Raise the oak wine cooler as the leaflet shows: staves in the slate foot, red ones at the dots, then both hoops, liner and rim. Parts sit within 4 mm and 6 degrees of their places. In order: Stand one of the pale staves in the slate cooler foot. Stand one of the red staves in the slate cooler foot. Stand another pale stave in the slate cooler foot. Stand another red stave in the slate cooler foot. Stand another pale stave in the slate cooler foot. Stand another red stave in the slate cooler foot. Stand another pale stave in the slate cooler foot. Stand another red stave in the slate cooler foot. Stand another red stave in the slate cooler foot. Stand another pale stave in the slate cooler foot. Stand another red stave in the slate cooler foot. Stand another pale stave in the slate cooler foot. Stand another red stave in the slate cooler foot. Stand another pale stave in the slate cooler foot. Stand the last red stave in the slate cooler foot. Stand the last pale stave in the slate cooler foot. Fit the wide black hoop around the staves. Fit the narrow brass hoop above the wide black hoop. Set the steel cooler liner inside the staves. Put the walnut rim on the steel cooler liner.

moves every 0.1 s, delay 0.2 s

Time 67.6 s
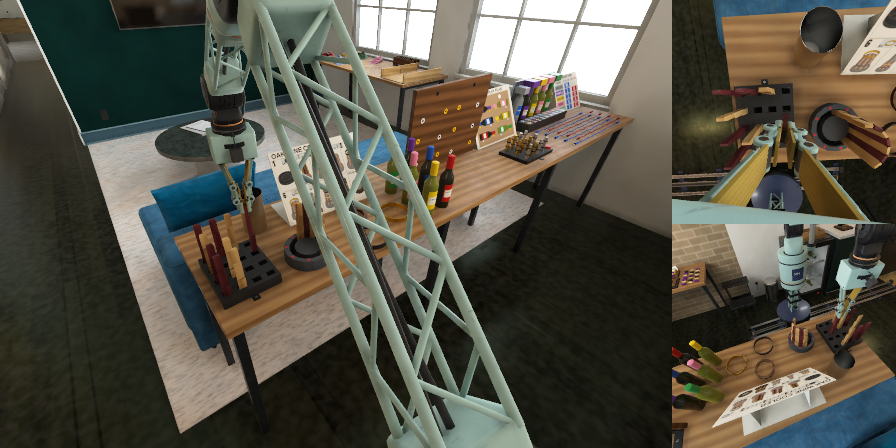C537 R426643464500600500587500549008e474499374

R515501507500460500500
R515501507500459500500
R515501507500459500500
R516501507500459499500
R516501507500459499500
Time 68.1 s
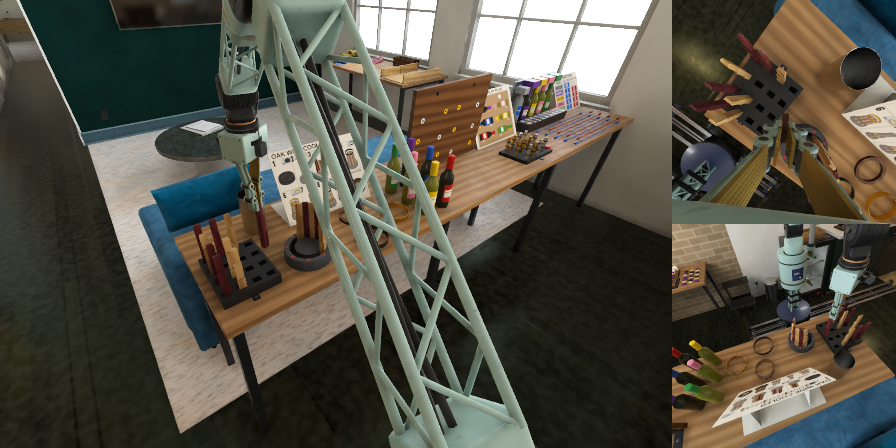C537 R434643467500600500531500595008e478499376

R515501507500459500500
R515501507500459500500
R516501507501460500500
R517501508501462500500
R517501508500471500500
